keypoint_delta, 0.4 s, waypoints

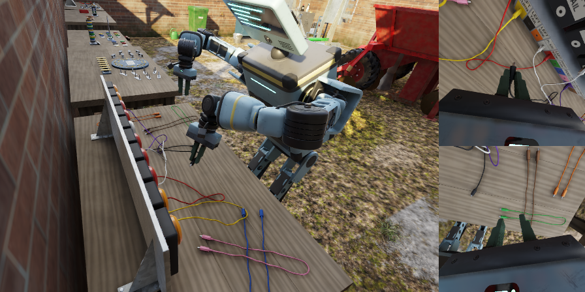R -139 460 1119, -6 100 -5, -80 -2 60, 32. L -41 528 671, -28 94 -18, -87 -17 45, 12. Base. Camera 686, 5 57 82, 100 -9 0

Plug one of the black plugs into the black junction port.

R501499501498500498498500499 L503550468477485487444477483 B500501500
